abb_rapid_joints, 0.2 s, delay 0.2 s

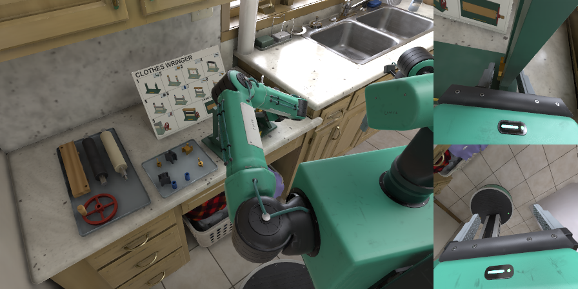R joints 103 63 -76 137 -67 102 -103, 364 -252 279, 0 0 -100, 0 -100 0, 110. L joints 98 -3 -127 77 55 -79 124, 729 -3 70, 71 39 -59, 48 -88 0, 44. Torso joints 590. Base. Camera -145 378 856, 67 -13 -73, -20 -98 0
T_ROB_R: MoveAbsJ [103.5,62.9,-76.5,137.0,-66.8,102.5,-102.6], vmax, fine, tool0;
T_ROB_R: g_MoveTo 110.0;
T_ROB_L: MoveAbsJ [98.1,-3.4,-126.7,77.4,54.6,-78.6,123.5], vmax, fine, tool0;
T_ROB_L: g_MoveTo 44.2;
Set_torso [590.4];
Set_base [0.0,0.0,0.0];

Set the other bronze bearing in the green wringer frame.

T_ROB_R: MoveAbsJ [103.5,62.9,-76.4,137.0,-66.8,102.5,-102.5], vmax, fine, tool0;
T_ROB_L: MoveAbsJ [100.9,-2.7,-124.2,80.8,56.5,-81.2,122.2], vmax, fine, tool0;
Set_base [0.1,0.0,0.0];
